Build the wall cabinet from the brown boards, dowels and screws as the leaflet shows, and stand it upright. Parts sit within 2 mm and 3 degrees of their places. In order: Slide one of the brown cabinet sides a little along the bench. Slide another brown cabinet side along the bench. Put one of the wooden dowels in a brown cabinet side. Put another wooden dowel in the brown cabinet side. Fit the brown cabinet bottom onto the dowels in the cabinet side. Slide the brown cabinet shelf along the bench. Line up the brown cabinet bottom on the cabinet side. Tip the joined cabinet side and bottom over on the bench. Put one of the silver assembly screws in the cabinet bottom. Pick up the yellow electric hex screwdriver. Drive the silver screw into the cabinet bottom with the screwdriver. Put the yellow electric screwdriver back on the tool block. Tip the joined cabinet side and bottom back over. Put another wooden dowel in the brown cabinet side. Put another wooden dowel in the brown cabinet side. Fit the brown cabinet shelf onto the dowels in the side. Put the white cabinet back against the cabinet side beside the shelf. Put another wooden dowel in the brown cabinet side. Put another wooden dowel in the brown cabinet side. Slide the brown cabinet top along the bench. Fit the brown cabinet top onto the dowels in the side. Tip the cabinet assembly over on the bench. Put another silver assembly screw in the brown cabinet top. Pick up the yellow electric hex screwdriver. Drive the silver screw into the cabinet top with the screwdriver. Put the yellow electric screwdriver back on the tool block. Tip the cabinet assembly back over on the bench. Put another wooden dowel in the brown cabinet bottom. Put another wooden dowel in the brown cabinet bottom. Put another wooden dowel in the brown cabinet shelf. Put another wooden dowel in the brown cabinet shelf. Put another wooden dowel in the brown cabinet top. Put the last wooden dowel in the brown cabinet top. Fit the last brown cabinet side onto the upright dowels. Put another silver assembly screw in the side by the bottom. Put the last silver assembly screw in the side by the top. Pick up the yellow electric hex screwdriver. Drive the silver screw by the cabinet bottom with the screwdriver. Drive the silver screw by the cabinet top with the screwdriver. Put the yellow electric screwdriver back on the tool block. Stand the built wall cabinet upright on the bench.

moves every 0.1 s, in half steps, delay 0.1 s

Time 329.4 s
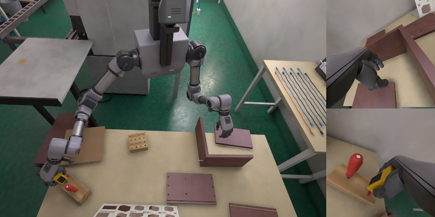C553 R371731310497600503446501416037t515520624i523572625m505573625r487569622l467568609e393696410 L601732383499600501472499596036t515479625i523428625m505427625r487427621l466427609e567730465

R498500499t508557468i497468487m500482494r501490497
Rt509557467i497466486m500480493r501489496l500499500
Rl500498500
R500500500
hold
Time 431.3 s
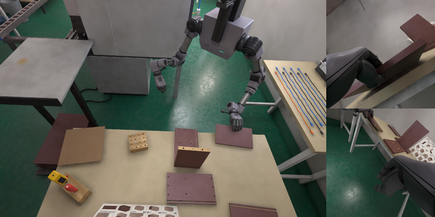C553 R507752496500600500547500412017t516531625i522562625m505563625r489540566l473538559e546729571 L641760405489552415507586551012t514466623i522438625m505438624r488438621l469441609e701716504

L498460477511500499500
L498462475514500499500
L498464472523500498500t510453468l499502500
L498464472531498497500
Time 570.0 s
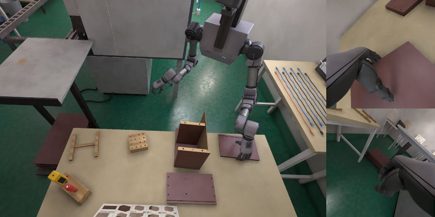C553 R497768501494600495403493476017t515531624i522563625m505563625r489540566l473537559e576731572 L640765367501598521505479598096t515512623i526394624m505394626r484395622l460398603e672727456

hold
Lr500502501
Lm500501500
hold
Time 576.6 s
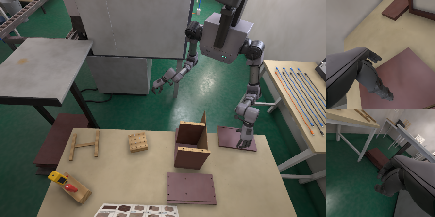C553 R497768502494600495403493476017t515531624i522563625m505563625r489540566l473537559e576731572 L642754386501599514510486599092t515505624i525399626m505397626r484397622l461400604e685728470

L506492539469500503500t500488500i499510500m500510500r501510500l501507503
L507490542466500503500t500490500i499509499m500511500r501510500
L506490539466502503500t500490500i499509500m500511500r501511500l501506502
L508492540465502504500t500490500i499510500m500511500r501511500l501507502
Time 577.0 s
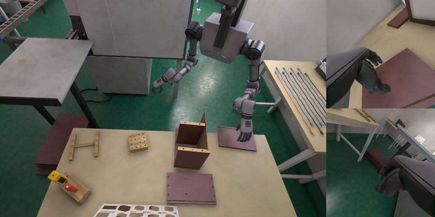C553 R497768503494600495403493476017t515531624i522563625m505563625r489540566l473537559e576731572 L644752393499599489510511599065t515491625i524412625m505411625r485410622l462408607e690728489

L508496540466500506500t500495500i499510500m500510500r501511500l502509502
L508500540466500506500t500497500i499506500m500510500r501510500l502510501
L508504540465500504500t500498500i500504500m500505500r500505500
L509508539465500502500t500497500i500504500m500504500r500503500l501505500
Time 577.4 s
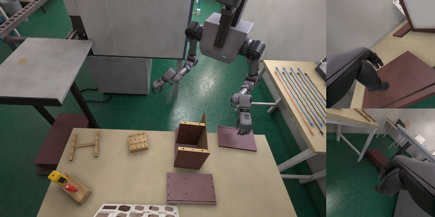C553 R497768503494600495403493476017t515531624i522563625m505563625r489540566l473537559e576731572 L645751401496593465510535593048t515485625i523422626m505422625r487423622l465419609e693725509

L509512539466500503500t500497500r500502500l501505500
L508518538468500504500t500495499i500503499
L505524538468502504500t500500499i500501500l500501500
L503530539468502504500t500499500l500501500
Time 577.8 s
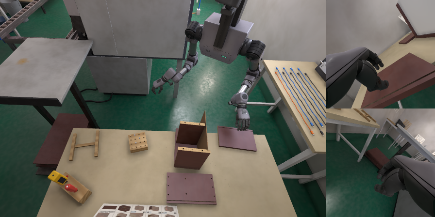C553 R497768503494600495403493476017t515531624i522563625m505563625r489540566l473537559e576731572 L647754408494582443509558581041t515481624i523426625m505424625r487424622l466424609e700717520

L505534538468502504500t500501500i500499500
L508536538465502504500
L509538536465504504500
L507538535466504506500
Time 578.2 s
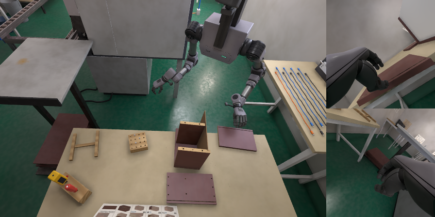C553 R497768503494600495403493476017t515531624i522563625m505563625r489540566l473537559e576731572 L648761416492565424508576564042t515482624i523425625m505424625r487424622l466424609e705714520

L506536534466502506500l500499500
L504532529471502504500
L504524524479502503500
L503512513489500501500
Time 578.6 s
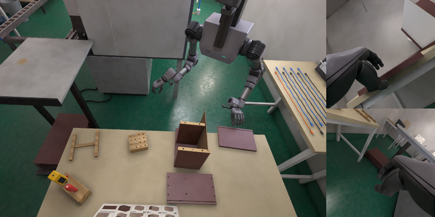C553 R497768503494600495403493476017t515531624i522563625m505563625r489540566l473537559e576731572 L649767422488547412506588546042t515482624i523425625m505424625r487425622l466424609e701717520

hold
L500502500500500500500
L501500498
hold
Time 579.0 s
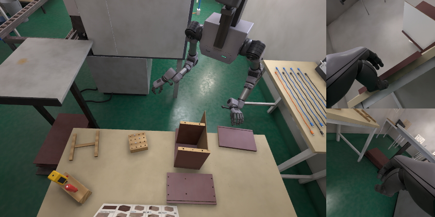C553 R497768503494600495403493476017t515531624i522563625m505563625r489540566l473537559e576731572 L649767423488545412506589545042t515482624i523425625m505424625r487425622l466424609e700717520

hold
L499506486
L498510472
L496512458
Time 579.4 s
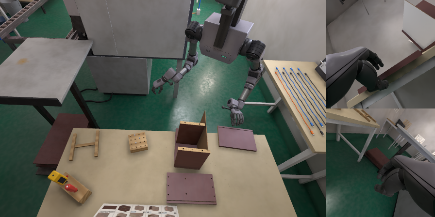C553 R497768503494600495403493476017t515531624i522563625m505563625r489540566l473537559e576731573 L649768420488545412506589545042t515482624i523425625m505424625r487425622l466424609e700718518

L496510455500502500500
L496506458
L497502463
L497500469
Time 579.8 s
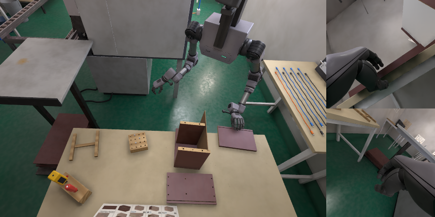C553 R497768503494600495403493476017t515531624i522563625m505563625r489540566l473537559e576731573 L648770411487545412506589545042t515482624i523425625m505424625r487425622l466424609e699721511

L496500476
L497500487
hold
hold
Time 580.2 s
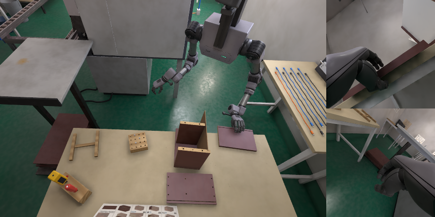C553 R497768503494600495403493476017t515531624i522563625m505563625r489540566l473537559e576731572 L648770408488545412506589545042t515482624i523425625m505424625r487425622l466424609e698722509

Lt500497500i500503500m500504500r500503500l501504500
Lt500496500i500504500m500505500r500505500l501505500
Lt500496500i500504500m500505500r500505500l501505500
Lt500496500i500504500m500505500r500505500l501505500
Li500504500m500505500r500505500l501505500
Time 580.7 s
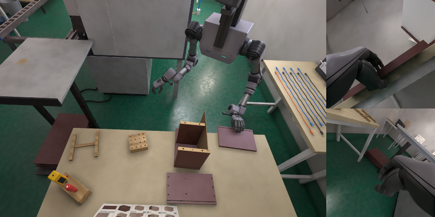C553 R497768503494600495403493476017t515531624i522563625m505563625r489540566l473537559e576731572 L648770408488545412506589545034t515478624i523429625m505430625r487430622l467429609e698722509

Lt500497500i500504500m500505500r500505500l501505500
Lt500497500i500504500m500505500r500505500l501505500
Lt500496500i500504500m500501500r500505500l501505500
Li500504500r500505500l501505500
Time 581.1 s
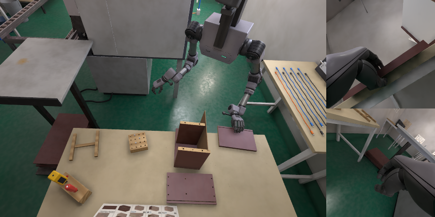C553 R497768503494600495403493476017t515531624i522563625m505563625r489540566l473537559e576731572 L648769408488545412506589545025t515475624i522434625m505435626r488436622l468436609e698722509

Lt500496500i500504500r500501500l501505500
Lt500496500i500499500l501505500
Lt501490497i500506498m500504498r500503499l500501500
Lt504468487i498519493m500511496r500506498l500499500
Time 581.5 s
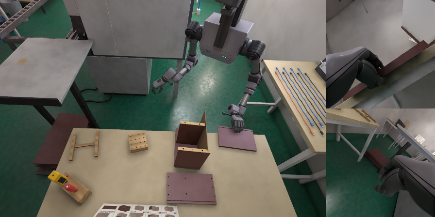C553 R497768503494600495403493476017t515531624i522563625m505563625r489540566l473537559e576731572 L648769408488545412507589545022t515471624i522434626m505434626r488437622l470442609e698722509

Lt507452471i498530486m500517493r501509497
Lt508450467i497532484m500518492r501510496
Lt508452468m500519491
hold
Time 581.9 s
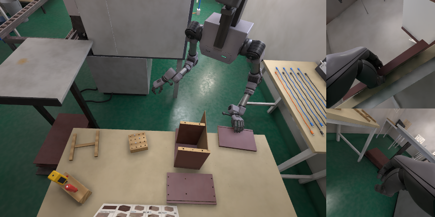C553 R497768503494600495403493476017t515531624i522563625m505563625r489540566l473537559e576731572 L647769408488543411506590543016t515466622i522436625m505435625r488437622l469440609e698722508

hold
Lt508454469m500520491
hold
hold
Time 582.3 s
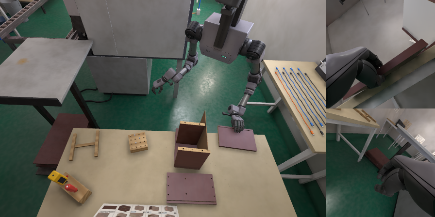C553 R497768503494600495403493476017t515531624i522563625m505563625r489540566l473537559e576731572 L647769408488542410506591542015t515466622i522436625m505435625r488437622l469440609e698723508

hold
L500496500510500501500
L501486498511500499500
L501476496514500499500
L499466492513500500500
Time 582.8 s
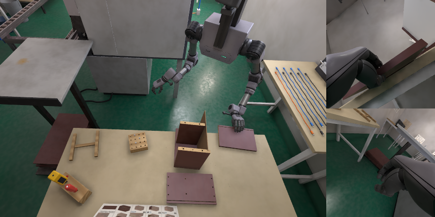C553 R497768503494600495403493476017t515531624i522563625m505563625r489540566l473537559e576731573 L647766407488546412507589545014t515465622i522436625m505435625r488437622l469440609e700721509

L499460489511500499500
L499456486511498499500
L497454482511498499500
L497452479511500499500
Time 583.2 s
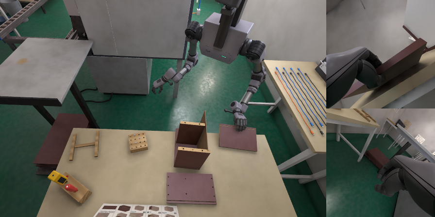C553 R497768503494600495403493476017t515531624i522563625m505563625r489540566l473537559e576731573 L647757404489553416507585552012t514465622i522438625m505438625r488438621l469440609e705718509

L498452475511500499500m500516492r501510496l500504499
L498456472514500499500
L497458469523498498500
L497458466531498497500
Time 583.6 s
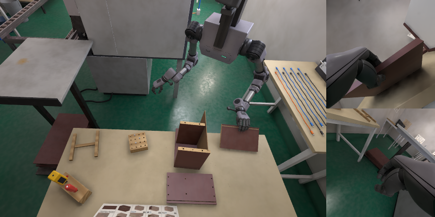C553 R497768503494600495403493476017t515531624i522563625m505563625r489540566l473537559e576731573 L647749399489564424509577563011t514465622i522438625m505438624r488439621l469440609e708716506

L497462466532498496500
L496466465532498496500
L497468463532498496500
L494470461535500496500
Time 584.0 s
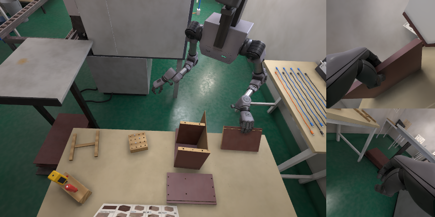C553 R497768503494600495403493476017t515531624i522563625m505563625r489540566l473537559e576731573 L646742392492581442510558581011t514465622i522438625m505439624r488440621l469441609e703721503

L492476460536500494500
L493478458536500494500
L492482457536500494500
L493484455536500494500t509455470i497531484l499502500
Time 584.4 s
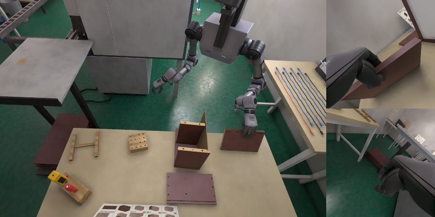C553 R497768503494600495403493476017t515531624i522563625m505563625r489540566l473537559e576731573 L644738384495594466513534593011t515465622i522438625m505439624r488440621l470442609e699724485

L493488455536500494500l499501500
L495492454536498494500m500514493r501508497l499501500
L495496456535498496500l499500500
L495498459532500496500l499500500
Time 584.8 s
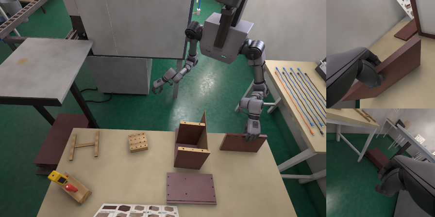C553 R497768503494600495403493476017t515531624i522563625m505563625r489540566l473537559e577731573 L643736375499600492514508599011t515465622i522438625m505439624r488440621l470442609e693722464

L496500468527500496500l499500500
L496500473524500496500
L497492485514506496500
L498484496504514498500
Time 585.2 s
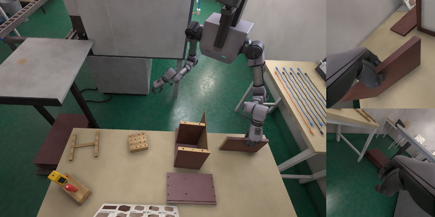C553 R497768503494600495403493476017t515531624i522563625m505563625r489540566l473537559e577731572 L642736370501600509516491598011t515465622i522438625m505439624r488441621l470442609e686720452

L500482500500520500500
L501486498500520500500
L500490497500518500500
L498494499499518502500
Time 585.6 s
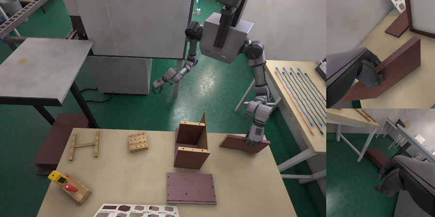C553 R497768503494600495403493476017t515531624i522563625m505563625r489540566l473537559e576731573 L642734370503600509530491595011t515465622i522438625m505439624r488441621l470442609e692717450

L500496500499520502500
L501496498500520500500
L501498498500520500500t508456471
L498502499500520500500
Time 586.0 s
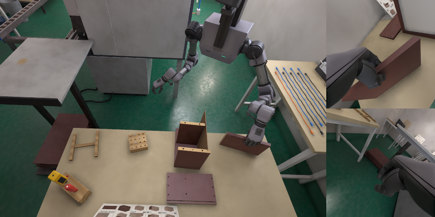C553 R497768503494600495403493476017t515531624i522563625m505563625r489540566l473537559e576731573 L642734370504600508543491590011t516465622i522438625m505439624r488441621l470442609e697713449

L500510500500518500500
L500516500500518500500
L500512500
L500504500500504500500
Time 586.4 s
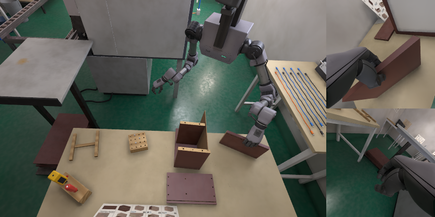C553 R497768503494600495403493476017t515531624i522563625m505563625r489540566l473537559e576731573 L642736370505600507554491584011t516465622i522438625m505439624r488441621l470442609e699712450

hold
hold
hold
L503506505496500502500
L505510509493500502500t505464481i498524488m500511495r500505498
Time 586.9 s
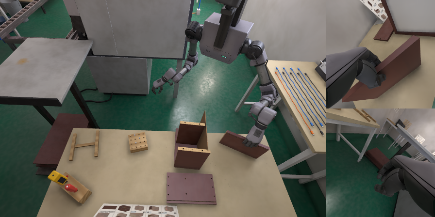C553 R497768503494600495403493476017t515531624i522563625m505563625r489540566l473537559e576731573 L642736370504600506554493584011t516465622i522438625m505439624r488441621l470442609e701711450

L504508511496500502500t501487495i499509497m500504498r500502499
L502508507t500501500i500499500m500499500r500499500
Ll500499500
Li500499500m500499500r500499500l500498500
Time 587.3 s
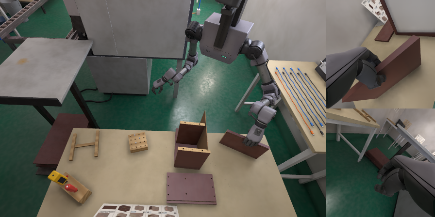C553 R497768503494600495403493476017t515531624i522563625m505563625r489540566l473537559e576731573 L643737371503600504555495584016t516468622i522436625m505438624r488440621l470442609e703710452

Lt500500499m500499500r500499500
Lt500502500i500498500m500497500r500497500l499497500
Lt500508501i501493500m500492500r499492500l498492500
Lt500512502i501488500m500490501r499489501l498490501
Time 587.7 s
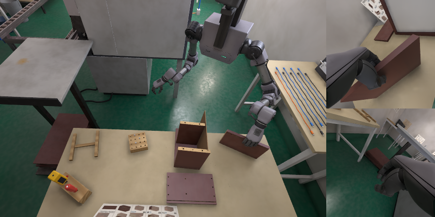C553 R497768503494600495403493476017t515531624i522563625m505563625r489540566l473537559e576731572 L643737372503600504554495584022t516470622i522433625m505434624r488436621l469437609e703710452

Lt500512502i501489501m500489501r499488501l497488500
Li501494500m500494500l498490500
Li500499500m500497500
Li500501500
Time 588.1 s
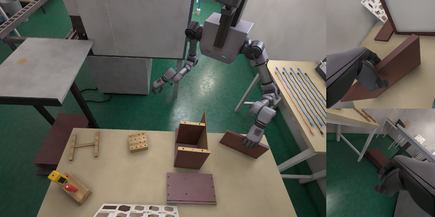C553 R497768503494600495403493476017t515531624i522563625m505563625r489540566l473537559e576731572 L643737372503600504554495584044t515482624i523423625m505424625r487424622l466423609e703710452

Lr500499500
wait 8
L500482500
L500464500
L501446498497500497500
